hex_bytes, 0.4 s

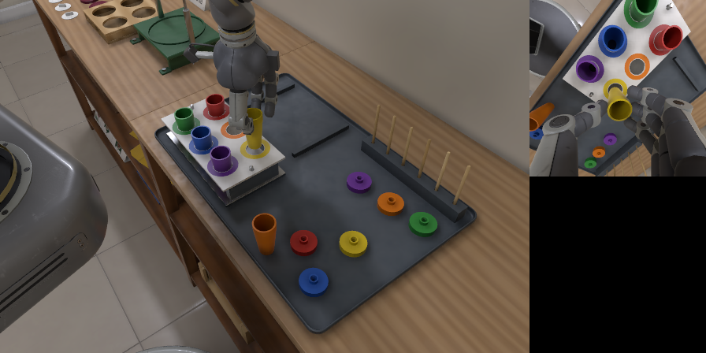R -59 539 674, 3 99 10, 26 -10 96, 35, tips 0 -28 175, 30 24 177, 0 31 179, -30 23 177. Camera 690, -4 73 68, 100 6 0

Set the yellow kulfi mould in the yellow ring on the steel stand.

80B7E987D78A7E57FEDCF8007DE80E800800800800816801800800800
